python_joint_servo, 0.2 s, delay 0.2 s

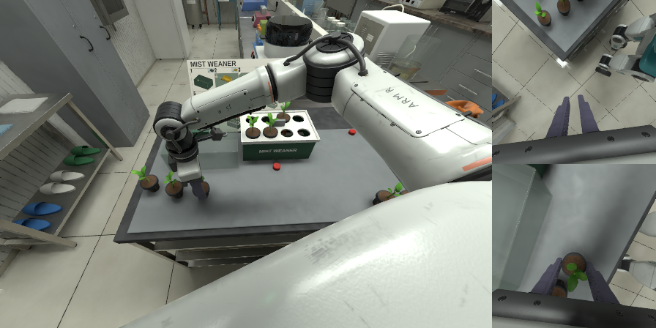R joints 95 9 -108 88 -84 73 -9, 446 3 66, 1 0 -100, -100 8 0, 55. L joints 105 81 -72 123 111 -115 -10, 311 360 291, 0 0 -100, -84 -54 -1, 20. Torso joints 366. Base. Head -23 52. Camera 140 -29 528, 57 -24 -78, -39 -92 0
right.servo_j([1.660, 0.163, -1.890, 1.528, -1.470, 1.268, -0.151])
right.gripper.move(0.055)
left.servo_j([1.830, 1.408, -1.257, 2.145, 1.936, -2.015, -0.170])
left.gripper.move(0.020)
torso.move(0.366)
base.move(0.000, 0.000, 0.000)
head.move(-0.396, 0.899)

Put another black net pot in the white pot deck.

right.servo_j([1.778, 0.272, -1.818, 1.553, -1.372, 1.386, -0.138])
right.gripper.move(0.053)
head.move(-0.394, 0.899)
